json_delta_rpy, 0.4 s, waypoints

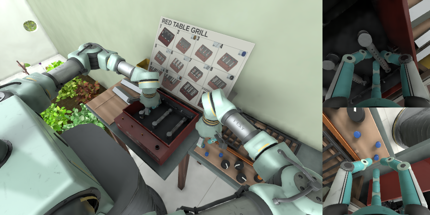R 486 -172 56, 0 0 -100, -53 85 0, 23, tips 0 -20 146, 17 10 147, -17 9 146. L 472 142 48, 11 25 -96, 1 97 25, 20, tips 0 20 146, 16 -9 146, -14 -8 145. Base. Camera 147 -286 676, 44 47 -77, 67 -74 -7

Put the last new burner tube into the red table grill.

{"right": {"position": {"x": 0.0, "y": -0.1, "z": 0.0}, "thumb": {"thumb_x": 0.0, "thumb_y": -0.1, "thumb_z": 0.0}, "index": {"index_x": 0.2, "index_y": 0.0, "index_z": 0.0}, "middle": {"middle_x": -0.1, "middle_y": 0.0, "middle_z": 0.0}}, "left": {"position": {"x": -0.1, "y": 0.1, "z": -9.5}, "grip": 0.04, "thumb": {"thumb_x": 0.0, "thumb_y": -9.3, "thumb_z": -3.9}, "index": {"index_x": -0.3, "index_y": 4.6, "index_z": -1.0}, "middle": {"middle_x": 3.3, "middle_y": 6.5, "middle_z": -2.4}}, "base": {"forward": -0.1, "left": -0.2, "turn_left": 0.0}}
